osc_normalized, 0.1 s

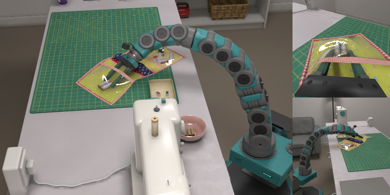R 536 -512 921, 84 -20 -50, -27 -96 -6, 49. Camera 1549 587 1975, -59 -52 -61, -65 76 -2

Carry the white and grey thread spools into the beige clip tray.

[0.000, 0.000, 0.000, 0.000, 0.000, 0.000, -0.31]
